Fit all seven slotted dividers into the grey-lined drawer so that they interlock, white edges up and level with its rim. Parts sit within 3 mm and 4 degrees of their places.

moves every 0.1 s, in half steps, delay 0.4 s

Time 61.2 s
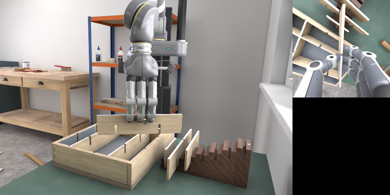C511 R493543403500599489501489401000t500487675i530510678m500510678r470511678e507408483

R478508505500510500500
R494502501
R500498500
hold
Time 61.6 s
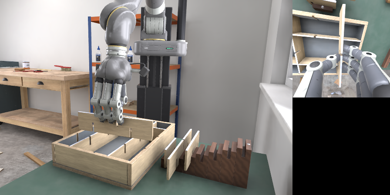C511 R473546406496599490460489409000t500487675i530510678m500510678r470511678e504412482

hold
R500502500496500503500
R500506500495502505500
R502510502
R502514502
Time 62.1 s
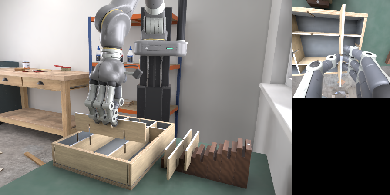C511 R471546407495599490458489410000t500487675i530510678m500510678r470511678e503412482

R500514500
R498514500
R500518500m500486494r500485493
R500520500
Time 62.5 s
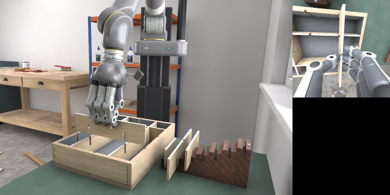C511 R471548407493599488457486411000t500487675i530510678m500510678r470511678e505412481

R500522500
R500524500
R500528500
R500532500
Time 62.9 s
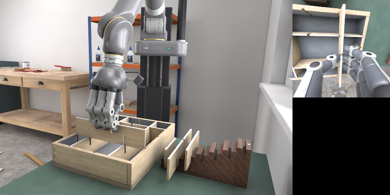C511 R471552407493599488457486411000t500487675i530510678m500510678r470510678e504415480

R500532500
R500532500
R500526500
R500520500
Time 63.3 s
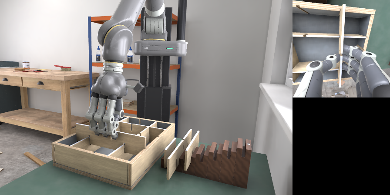C511 R471558407493599488457486411000t500487675i530510678m500510678r470510678e503420478

R500510500
hold
hold
Rt500513494i500492497m500493497r500492497
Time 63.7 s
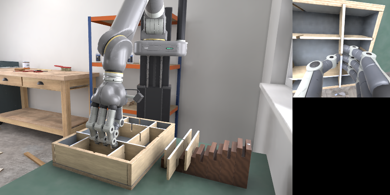C511 R471565407493599488457486411000t500487675i530510678m500510678r470510678e503424477

Rt500501500i500499500m500499500r500499500
Rt500499500i500501500m500501500r500501500
Rt500498500i500503500m500503500r500503500
Rt500497500i500504500m500504500r500504500
Rt500493500i500508500m500508500r500507500
Rt500493500m500506500
Rt500496500
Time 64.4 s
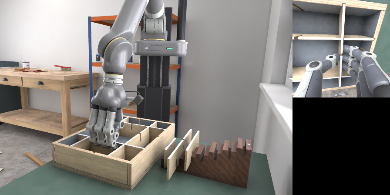C511 R471565407493599488457486411004t500485676i530512678m500512678r470512678e503424477

hold
hold
R500488500
R500468500
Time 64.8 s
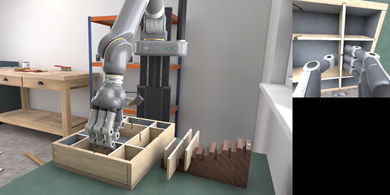C511 R471565407493599488457486411017t500479676i530519678m500519678r470519678e503424477

R502446500500498500500
R506428499500494498500
R528434498500478498500
R560458496498452500500
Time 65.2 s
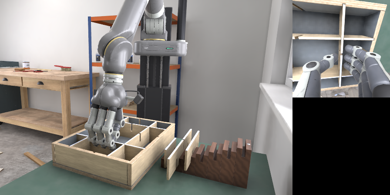C511 R471562407493599488457486411017t500479676i530520678m500519678r470519678e503422478

R586482495498430502500
R596494493498422500500
R598498493496420499500
R598498493496418499500
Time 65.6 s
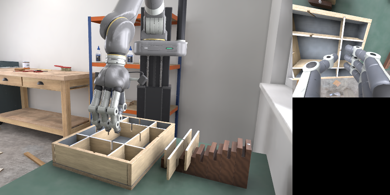C511 R478549406496599485475485404017t500479676i530520678m500519678r470519678e503411482

R600498491496418499500
R600500491497420496500
R590500492497422496500
R576502494497428496500
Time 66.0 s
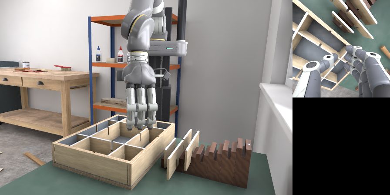C511 R497548405504598483528483406017t500479676i530520678m500519678r470519678e502408484

R562508494499444496500
R544520496499468496500
R526522499500486498500
R510510499
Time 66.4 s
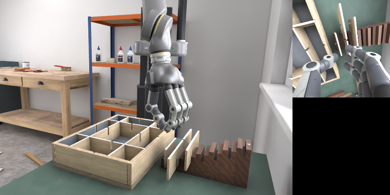C511 R518548403515598487577480440017t500479676i530520678m500519678r470519678e500411483

R502502500
hold
hold
R500514500t500502499i500498499m500499499r500499499
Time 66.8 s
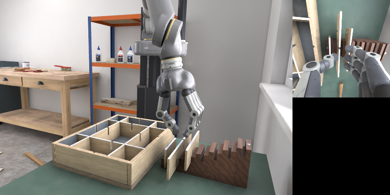C511 R527552402519598491589479459017t500479676i530520678m500519678r470519678e500417480

R500528500t500508497i500495498m500496498r500495498
R500534500t500503499i500498499m500499499r500498499
R500530502t500509497i500495499m500496499r500496499
R498522502t500514495i500493498m500493498r500493498
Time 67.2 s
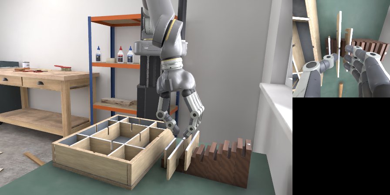C511 R527552402519598491588479458017t500479676i530520678m500519678r470519678e500417480

R496516503t500516493i500491497m500491497r500492497
R494514503t500494503i500502502m500502502r500502502
R492514503500498500500t500489505i500505503
R494516503t500487506m500505503r500505503
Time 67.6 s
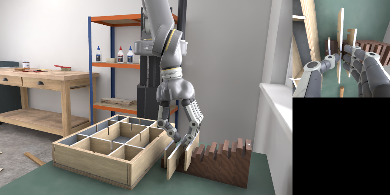C511 R527559403519598491588479458008t500485674i530515677m500516676r470515677e500422478

Rt500491504i500503501
Rt500497501
hold
Rt500503500i500496500m500497500r500497500
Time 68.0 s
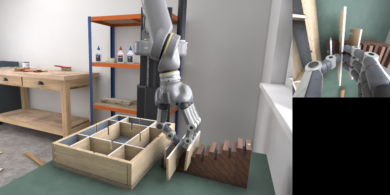C511 R526562403519598491589479459009t500483675i530516678m500515678r470515678e498424477

Rt500504500i500495500m500495500r500495500
Rt500504500i500494500r500495500
Rt500505500i500500499m500501500r500501500
R498500502t500501500i500498499m500499500r500499500
R500488500503500506500t500509496i500493497m500494498r500493497
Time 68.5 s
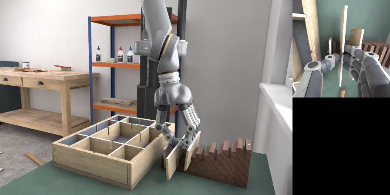C511 R526562403520598491589478459009t500483676i530515678m500515678r470515678e498424477

R502472500505500509500t500518491i500486495m500487495r500486495
R502454498504500512500t500525485i500482492m500483492r500483492
R500440500503498510500t500525486i500484493m500485493r500485493
R485438510503482506500t500525486m500485493r500484493
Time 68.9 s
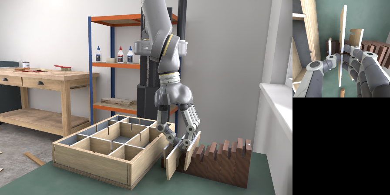C511 R526562403519598491589479459004t500487676i530514679m500514679r470514679e500424477

R463444523502462502500
R436464537502438500500
R419482545500420500500e430484519
R416492547500414500500
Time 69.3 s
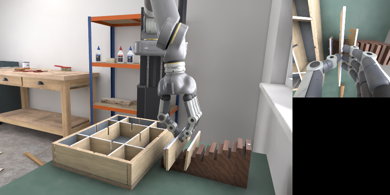C511 R526553403512599494590486459000t500488675i530511678m500511678r470511678e504418479

R416496549502412500500
R416498549502412500500
R417500547502414500500
R425500544502420500500
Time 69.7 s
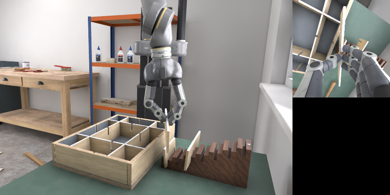C511 R511544412513599500599487510000t500488675i530511678m500511678r470511678e489410485

R433504541500428500500
R446510533500446500500
R463512523500466502500
R481508511500484502500
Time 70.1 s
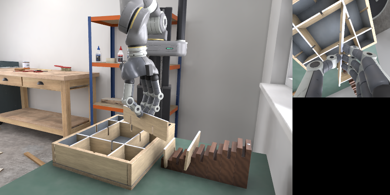C511 R493544423510599509571487569000t500488675i530511678m500511678r470511678e475409490

hold
hold
R500502500
R500506500500502502500
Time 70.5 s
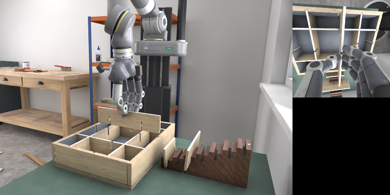C511 R482546429506599511542488590000t500488675i530511678m500511678r470511678e470410493

R500508500
R500510500
R500512500
R500516500
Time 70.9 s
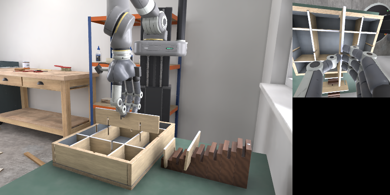C511 R482546429505599511542488590000t500488675i530511678m500511678r470511678e470410493

R500516500498498500500
R500518500
R500522500
R500526500
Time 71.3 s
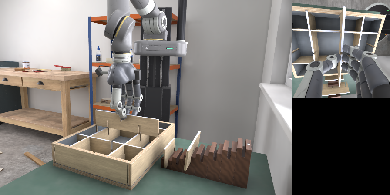C511 R482550429505599512543488590000t500488675i530511678m500511678r470511678e471412492

R502528500
R500530500
R500532500
R500532500
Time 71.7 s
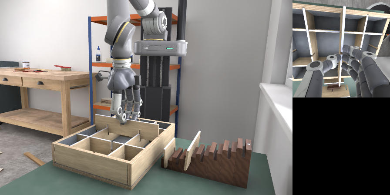C511 R482555429505599511542488590000t500488675i530511678m500511678r470511678e470415490

R500526500
R500520500
R500510500
R500506500
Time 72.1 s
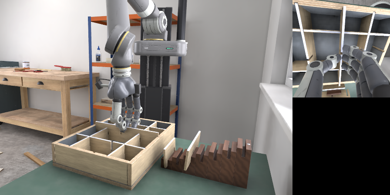C511 R482562429505599511542488590000t500488675i530511678m500511678r470511678e470420488

hold
hold
Rt500513494i500492497m500492497r500492497
Rt500501500i500499500m500499500r500499500
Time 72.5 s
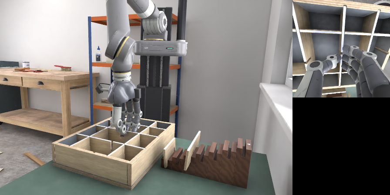C511 R482564429504599511542488590000t500488675i530511678m500511678r470511678e470422487

Rt500498500i500501500m500501500r500501500
Rt500497500i500502500m500503500r500503500
Rt500496500i500503500m500503500r500503500
Rt500494500i500507500m500506500r500507500
Rt500494501
Ri500504500r500504500
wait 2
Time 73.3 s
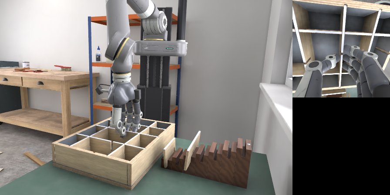C511 R482564429505599511542488590007t500484675i530514678m500515678r470514678e470422487

R500488500t500499500
R500466500
R504442499500504500500
R511424494500510500500
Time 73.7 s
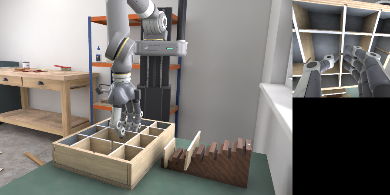C511 R482564429505599511542488590016t500480676i530519678m500519678r470519678e470422487

R528430486502524498500
R551448473504542497500
R560468468506548497500
R549482473504540497500
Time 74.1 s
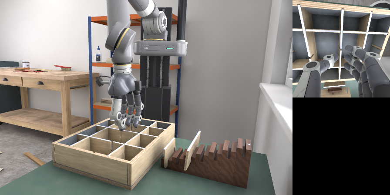C511 R483555429505599510544489589017t500479676i530519678m500519678r470519678e470417489

R528490486502524498500
R509496495
R502500498500502500500
hold
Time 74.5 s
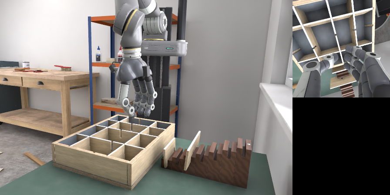C511 R493545423509599510568486572017t500479676i530519678m500519678r470519678e476410490

hold
Rt500496501i500505502m500504501r500506502
Rt500479506i500532506m500521505r500532506
Rt500459507i500568500m500545506r500568500
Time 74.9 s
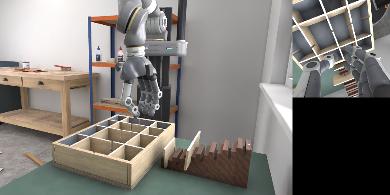C511 R496544422510599510573486567017t500479676i530519678m500519678r470519678e478410489

Rt500441501i500591481m500561500r500590481
Rt500448496i500575472m500551495r500575472
Rt500465494m500531493
Rt500482495i500515489
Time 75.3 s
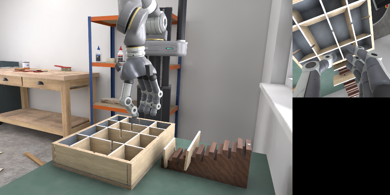C511 R496544422510599510573486567053t500462681i530549685m500539684r470549685e478410489

Rt500489496i500506495
Rt500494498
R502500500500502500500t500505499m500492500
R508500497500506500500t500511500m500488500
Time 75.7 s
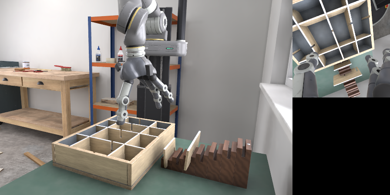C511 R496544422510599510573486567150t500415679i530621660m500588679r470621659e478410489

R511500494500508498500t500510499m500489500
R513500492500512498500t500509499m500490500
R517500492500514500500t500507499m500489500
R521500489500516500500t500507500m500489500
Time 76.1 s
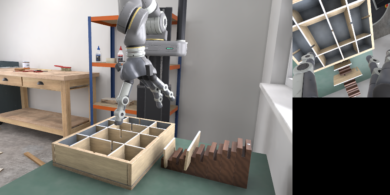C511 R496544422511599510574485566150t500412677i530625657m500585679r470624657e478410489

R524500487500520500500t500507499m500490499
R526500486502522498500t500507500m500489500
R530498486502524498500t500507500m500489500
R532498484500526498500t500508500m500488500
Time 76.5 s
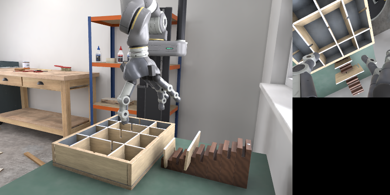C511 R500544420512599509581485557122t500424676i530625657m500569679r470624657e480411488

R536498481500530498500t500509500m500488500
R538500481500532498500t500509500m500488500
R538500479500532498500t500509500m500488500
R540500481500532498500t500509500m500488500
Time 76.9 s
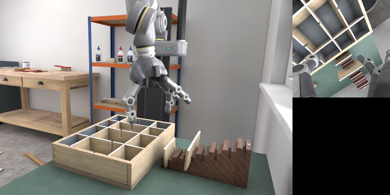C511 R506544417515599508589484543104t500430676i530625657m500558678r470624657e483412486

R540500481500532498500t500509500m500488500
R542500480499532496500t500509500m500488500
R540500481499532496500t500510500m500488500
R538500479500532498500t500511500m500488500
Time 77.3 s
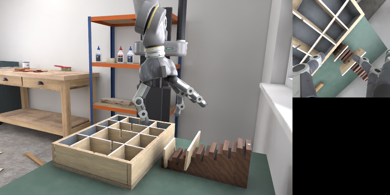C511 R514544412517598504596482519081t500440676i530625657m500544678r470624657e488412484

R538500481500532498500t500512500m500488500
R538500483498530498500t500512500m500494500
R532500484498528498500t500513500m500495500
R526498486500526498500t500513500
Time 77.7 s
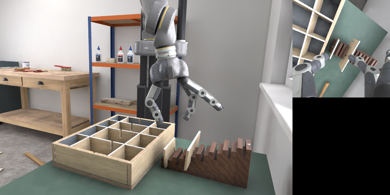C511 R523544408520598499598480494056t500450676i530625657m500530678r470624657e493413483

R525502489500522498500t500513500
R521508489498518498500
R517512492498514498500t500507498i500497502m500489496r500498502
R513516494500510500500t500504500i500499500m500499500r500501500
